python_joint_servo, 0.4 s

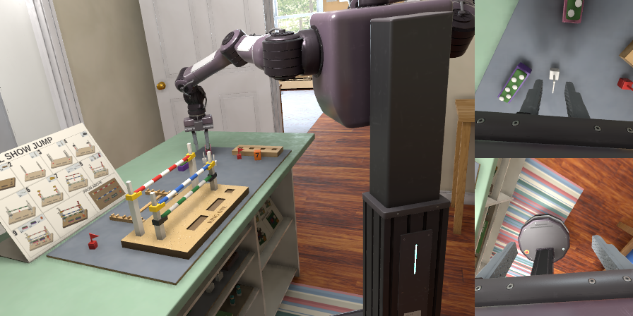R joints 122 36 -106 113 -84 25 165, 420 -136 1099, 0 0 -100, 0 -100 0, 110. L joints 94 10 131 43 62 32 26, 596 441 899, 0 0 -100, -6 -100 0, 32. Torso joints 764. Base. Camera -910 471 1379, 93 -10 -34, -15 -98 -11
right.servo_j([2.133, 0.633, -1.847, 1.980, -1.460, 0.436, 2.878])
right.gripper.move(0.110)
left.servo_j([1.639, 0.179, 2.288, 0.757, 1.078, 0.556, 0.459])
left.gripper.move(0.032)
torso.move(0.764)
base.move(0.000, 0.000, 0.000)

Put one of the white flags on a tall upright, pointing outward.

right.servo_j([2.131, 0.632, -1.847, 1.979, -1.459, 0.435, 2.879])
left.servo_j([1.590, 0.189, 2.283, 0.708, 1.076, 0.533, 0.473])
